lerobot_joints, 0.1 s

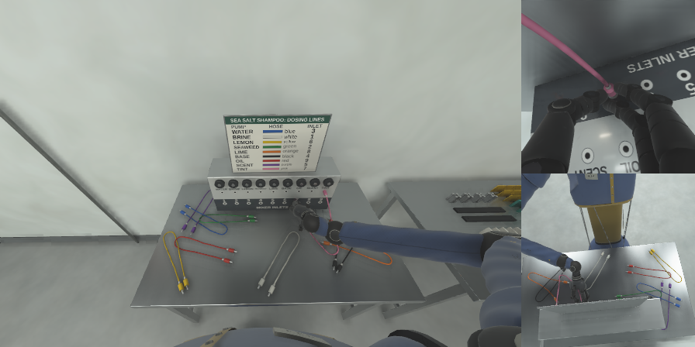R joints 43 54 -89 119 18 -65 3, 725 -230 941, 78 -2 -63, 23 94 25, 0, tips 0 -12 176, 15 18 179, -15 1 174. Torso joints 927. Base. Camera 138 -9 1748, 73 -1 -68, -1 -100 0
{"j1.pos": 43.4, "j2.pos": 54.1, "j3.pos": -89.5, "j4.pos": 118.6, "j5.pos": 17.9, "j6.pos": -64.8, "j7.pos": 3.3, "grip.pos": 0, "thumb_x.pos": 0.0, "thumb_y.pos": -12.0, "thumb_z.pos": 176.5, "index_x.pos": 15.2, "index_y.pos": 17.9, "index_z.pos": 178.6, "middle_x.pos": -15.2, "middle_y.pos": 1.4, "middle_z.pos": 174.5, "t1.pos": 927.4, "forward.pos": 0.0, "left.pos": 0.0, "turn_left.pos": 0.0}

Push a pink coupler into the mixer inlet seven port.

{"j1.pos": 43.4, "j2.pos": 54.1, "j3.pos": -89.0, "j4.pos": 118.3, "j5.pos": 16.8, "j6.pos": -64.6, "j7.pos": 4.0, "grip.pos": 0, "thumb_x.pos": 0.0, "thumb_y.pos": -0.5, "thumb_z.pos": 171.0, "index_x.pos": 15.2, "index_y.pos": 0.0, "index_z.pos": 171.1, "middle_x.pos": -15.2, "middle_y.pos": -0.6, "middle_z.pos": 173.0, "t1.pos": 927.3, "forward.pos": 0.0, "left.pos": 0.0, "turn_left.pos": 0.0}
